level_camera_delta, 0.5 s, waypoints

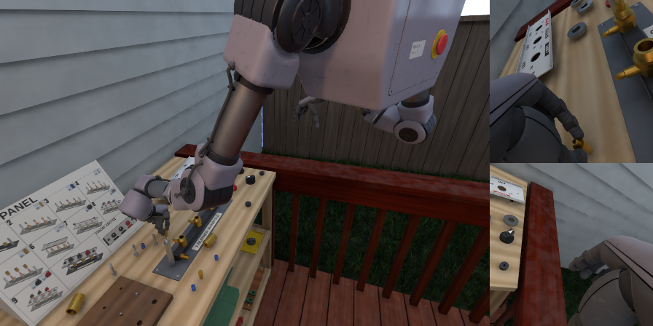R 249 400 1050, 0 100 0, -63 0 77, 96, tips 15 -12 123, 26 105 124, 5 106 125, -16 106 122, -40 102 103. L -323 654 689, 0 100 0, -1 0 -100, 3, tips 14 -32 124, 21 -55 125, 5 -43 73, -11 -40 64, -27 -38 58. Base. Camera 686, -2 49 87, 100 4 0

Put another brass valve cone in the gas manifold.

R500500500 L523472505500500500497t501489497i499510496m500500494r500500494l500500496 B500500500
